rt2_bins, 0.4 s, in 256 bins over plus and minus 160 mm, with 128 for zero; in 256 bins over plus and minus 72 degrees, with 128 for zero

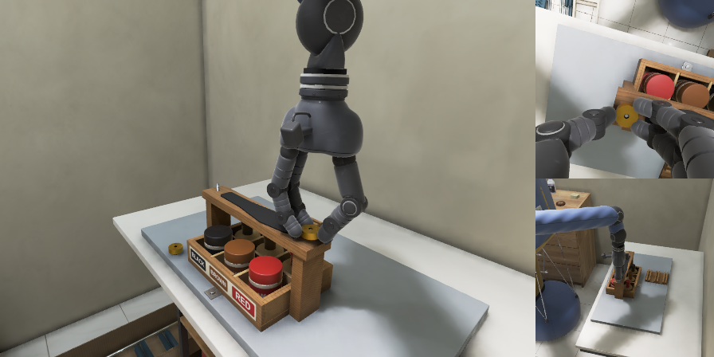R 739 -294 178, 0 0 -100, -25 97 0, 18, tips 0 -22 176, 15 20 178, -15 19 178. Base. Camera 445 -565 376, 58 75 -31, 80 -60 3

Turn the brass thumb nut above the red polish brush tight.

0 127 128 128 128 128 53 249 128 128 128 128 128 128 128 128 128 128 128 128
